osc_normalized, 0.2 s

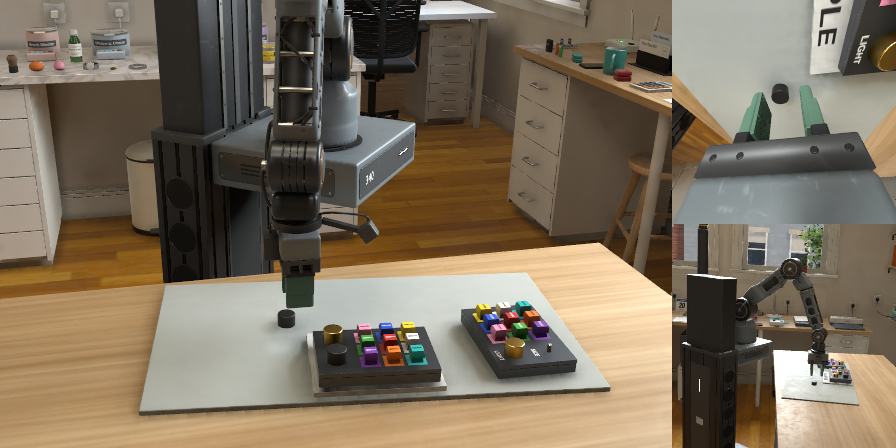R 198 -362 865, 0 0 -100, 56 -83 0, 38. Base. Camera 664 -1268 1392, -38 84 -38, 91 41 1

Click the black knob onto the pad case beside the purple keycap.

[-0.083, -0.006, -0.087, 0.000, 0.000, 0.000, 0.19, 0.000, 0.000, 0.000]
